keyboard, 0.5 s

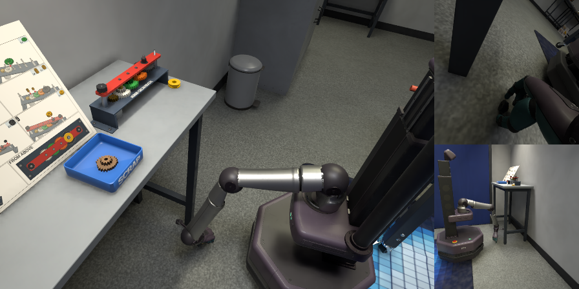R 68 1340 720, 0 100 0, 69 0 72, 23, tips 15 20 125, 16 74 125, 6 44 75, -10 40 66, -21 39 60. Base. Camera 1357, 7 68 73, 99 -10 0

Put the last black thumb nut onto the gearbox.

> x15 thumb 0 5 0 index 0 -6 0
